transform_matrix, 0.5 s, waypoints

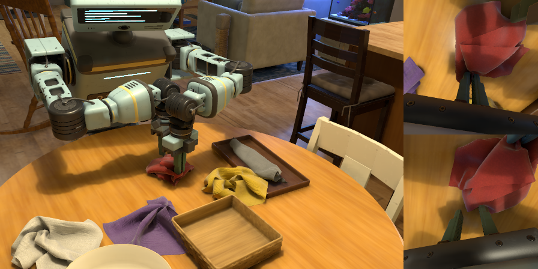R 402 43 43, 1 0 -100, 56 -83 1, 32. L 535 27 47, 0 -1 -100, -34 94 -1, 6. Base. Camera 1450 -469 717, -75 47 -47, 51 86 5
right matrix: 0.829 0.559 0.010 0.402 0.559 -0.829 -0.002 0.043 0.007 0.008 -1.000 0.043; gripper: 0.032
left matrix: -0.942 -0.335 0.000 0.535 -0.335 0.942 -0.006 0.027 0.002 -0.006 -1.000 0.047; gripper: 0.006
base: 0.000 0.000 0.000

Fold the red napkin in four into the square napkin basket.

right matrix: 0.830 0.558 0.010 0.401 0.558 -0.830 -0.002 0.043 0.008 0.007 -1.000 0.022
left gripper: 0.005
